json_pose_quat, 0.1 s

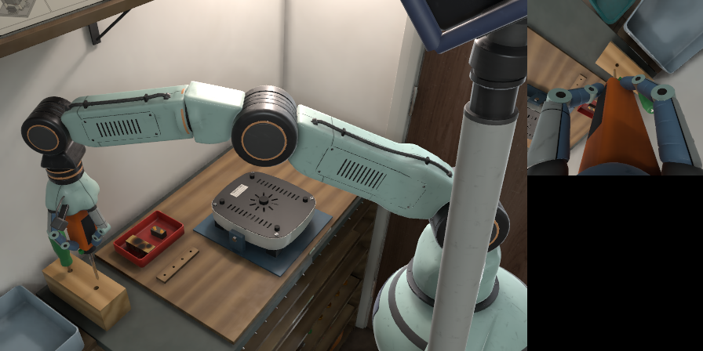R 580 355 220, 2 1 -100, 99 17 2, 37, tips 0 -26 145, 26 1 145, -12 25 144. Base. Camera -93 712 892, 45 -65 -61, -82 -57 0
{"arm": {"position": [0.580, 0.355, 0.220], "rotation": [0.004, 0.645, 0.764, 0.008], "gripper": 0.037, "thumb": [0.000, -0.026, 0.145], "index": [0.026, 0.001, 0.145], "middle": [-0.012, 0.025, 0.144]}, "base": [0.000, 0.000, 0.000]}

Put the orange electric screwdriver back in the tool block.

{"arm": {"position": [0.581, 0.364, 0.217], "rotation": [0.003, 0.645, 0.764, 0.010], "gripper": 0.022, "thumb": [0.001, 0.011, 0.122], "index": [-0.021, -0.015, 0.106], "middle": [0.021, -0.011, 0.108]}}
